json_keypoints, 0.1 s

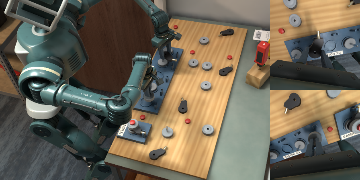R 402 -26 109, 0 0 -100, -43 -90 0, 7. L 473 211 116, 6 -5 -100, -65 -76 0, 38. Base. Camera 598 -1096 1390, -15 64 -75, 99 9 -12
{"right": {"points": [402.0, -26.6, 229.2, 408.0, -14.3, 109.3, 396.4, -38.4, 109.2]}, "left": {"points": [465.8, 217.3, 235.2, 454.2, 189.5, 115.5, 492.0, 233.4, 115.6]}, "base": [0.0, 0.0, 0.000]}

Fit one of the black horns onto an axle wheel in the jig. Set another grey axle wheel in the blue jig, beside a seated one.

{"right": {"points": [395.2, -23.0, 222.7, 399.8, -13.8, 102.8, 391.1, -31.8, 102.7]}, "left": {"points": [458.2, 223.5, 233.2, 450.2, 199.2, 113.5, 480.9, 236.4, 113.6]}, "base": [0.1, 0.0, 0.000]}
